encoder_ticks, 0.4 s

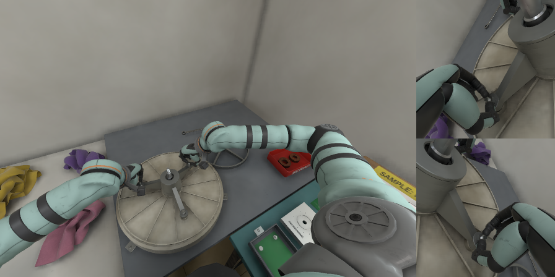R joints 51 66 -56 116 70 -63 51, 477 -192 68, 0 -1 -100, 85 52 0, 3, tips 15 28 90, 16 49 92, 6 37 56. L joints 60 31 -59 105 62 -89 77, 477 -7 68, 0 0 -100, -88 48 0, 3, tips 15 -27 91, 15 -48 92, 6 -37 56. Torso joints 277. Base. Head -30 38. Camera 116 -44 561, 62 -39 -68, -49 -87 5
2623,2802,1416,3369,2848,1334,2628,3,15,28,90,16,49,92,6,37,56,2731,2401,1375,3246,2752,1033,2921,3,15,-27,91,15,-48,92,6,-37,56,277,0,0,2048,1711,2482

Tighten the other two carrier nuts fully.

2629,2721,1408,3422,2755,983,3196,0,18,47,78,20,29,77,6,38,53,2757,2451,1375,3168,2960,1267,2362,0,17,-46,78,19,-28,77,6,-37,54,277,0,0,2048,1710,2482
